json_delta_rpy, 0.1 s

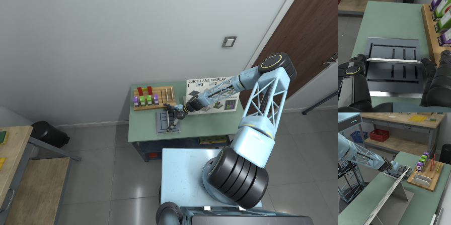R 527 216 43, -8 70 -71, 100 10 -1, 152, tips 0 -91 176, 30 119 162, 0 88 178, -30 115 165. Base. Camera 6 204 1070, 49 0 -87, 1 -100 0

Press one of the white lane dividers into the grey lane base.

{"arm": {"position": {"x": -0.1, "y": 0.1, "z": 10.1}, "ring": {"ring_x": 0.0, "ring_y": 1.5, "ring_z": -1.6}}}
